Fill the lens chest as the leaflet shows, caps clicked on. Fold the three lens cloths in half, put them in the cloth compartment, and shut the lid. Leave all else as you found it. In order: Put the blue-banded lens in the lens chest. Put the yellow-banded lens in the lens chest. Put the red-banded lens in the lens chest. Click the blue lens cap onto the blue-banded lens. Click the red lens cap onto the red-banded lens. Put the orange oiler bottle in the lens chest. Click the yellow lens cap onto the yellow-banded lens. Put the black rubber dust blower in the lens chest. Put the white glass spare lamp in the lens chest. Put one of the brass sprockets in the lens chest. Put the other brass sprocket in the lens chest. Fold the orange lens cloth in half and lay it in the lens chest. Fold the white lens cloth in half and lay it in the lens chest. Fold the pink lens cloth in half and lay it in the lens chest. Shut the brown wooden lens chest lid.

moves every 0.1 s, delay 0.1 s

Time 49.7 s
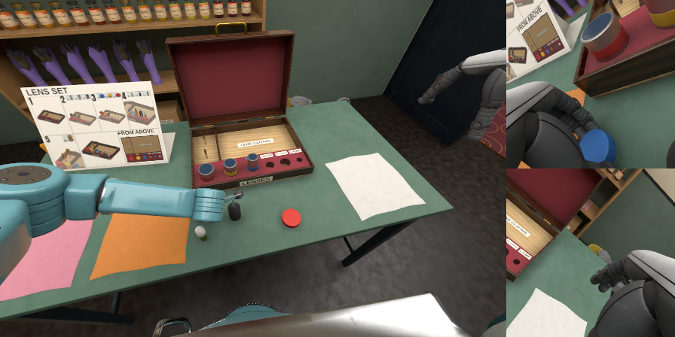C550 R595554327500600500487500599096t515488623i521606624m504606625e635547256 L462642324500600500571500430037t515478624i521427625m504426625e416564289 E492550

Lt501485497i499511498m500507498
Lt501487497i499509498m501505498
Lt501488498i499507499m501504499
Lt501489498
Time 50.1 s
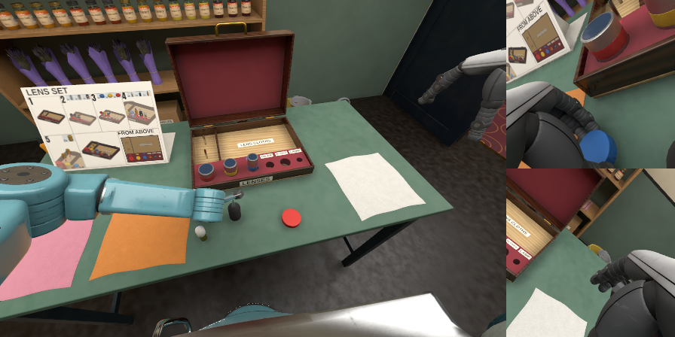C550 R595554327500600500487500599096t515488623i521606624m504606625e635547256 L462642324500600500571500430037t515479624i521428625m504427625e416564289 E492550

L500499500t501484497i499510498m500505499
L500496500t501481496i499512497m500506498
L500490500t502480495i499513497m500507498
L500484500500501500500
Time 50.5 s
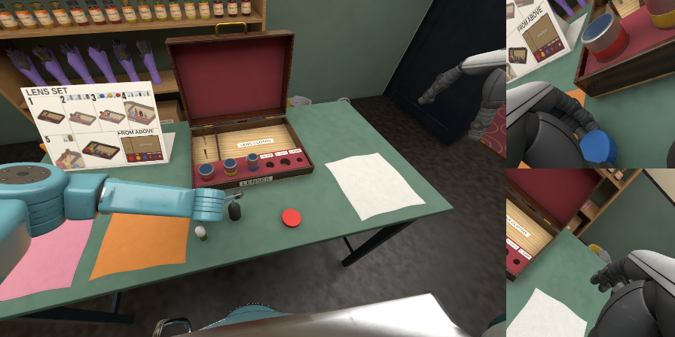C550 R595554327500600500487500599096t515488623i521606624m504606625e635547256 L462642324500600500571500430037t515479624i521428625m504426625e416564289 E492550

L500477500
L500471500499501500500
L500465500499501501500
L500461501500502501500
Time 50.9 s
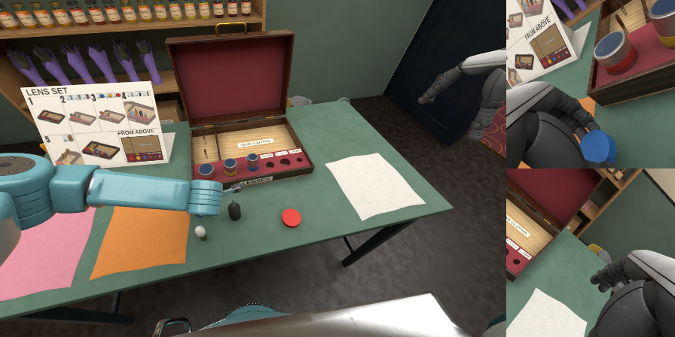C550 R595554327500600500487500599096t515488623i521606624m504606625e635547256 L462633323500600500571500429037t515479624i521428625m504427625e414559290 E492550

L502461502
L504464504500501500500
L509470509499504500500e504475506
L514477514499508500500e508476507
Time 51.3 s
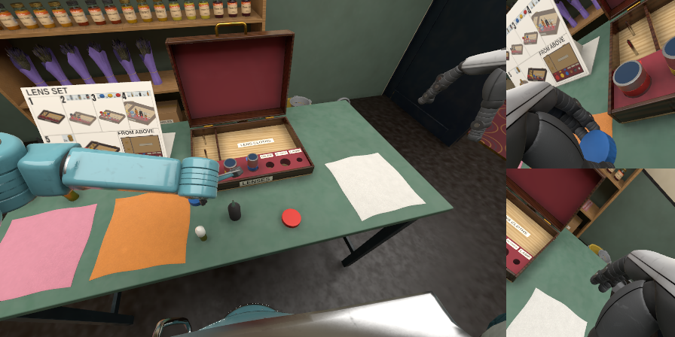C550 R595554327500600500487500599096t515488623i521606624m504606625e635547256 L464615325500600500569500427037t515479624i521428625m504427625e413547292 E492550

L519486520500512500500e511483506
L524493525500515500500
L527497528500516500500
L529499529500516500500t501478495i500514497m501508498
